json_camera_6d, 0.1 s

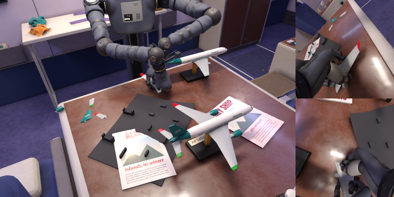R 104 -67 1182, 10 23 97, 29 92 -25, 0, tips 14 41 124, 24 48 125, 7 50 125, -10 41 63, -21 40 57. L 42 -83 1223, 21 77 60, 75 -52 40, 43, tips 15 -16 124, 24 -71 125, 6 -76 125, -10 -40 66, -21 -39 59. Base. Camera 1444, -7 -78 -62
{"right": {"position": [0.104, -0.067, 1.182], "rotation": [0.952, -0.306, -0.026, 0.290, 0.924, -0.248], "gripper": 0.000, "thumb": [0.014, 0.041, 0.124], "index": [0.024, 0.048, 0.125], "middle": [0.007, 0.050, 0.125], "ring": [-0.010, 0.041, 0.063], "little": [-0.021, 0.040, 0.057]}, "left": {"position": [0.042, -0.083, 1.223], "rotation": [-0.622, -0.367, 0.691, 0.754, -0.518, 0.404], "gripper": 0.043, "thumb": [0.015, -0.016, 0.124], "index": [0.024, -0.071, 0.125], "middle": [0.006, -0.076, 0.125], "ring": [-0.010, -0.040, 0.066], "little": [-0.021, -0.039, 0.059]}, "base": [0.000, 0.000, 0.000]}

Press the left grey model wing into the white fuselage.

{"right": {"position": [0.104, -0.067, 1.182], "rotation": [0.952, -0.306, -0.026, 0.291, 0.924, -0.248], "gripper": 0.000, "thumb": [0.015, 0.044, 0.123], "index": [0.024, 0.050, 0.125], "middle": [0.006, 0.050, 0.124], "ring": [-0.010, 0.041, 0.063], "little": [-0.021, 0.040, 0.057]}, "left": {"position": [0.042, -0.082, 1.223], "rotation": [-0.622, -0.367, 0.692, 0.754, -0.518, 0.403], "gripper": 0.042, "thumb": [0.015, -0.016, 0.124], "index": [0.024, -0.067, 0.125], "middle": [0.006, -0.076, 0.125], "ring": [-0.010, -0.040, 0.065], "little": [-0.021, -0.039, 0.059]}, "base": [0.000, 0.000, 0.000]}
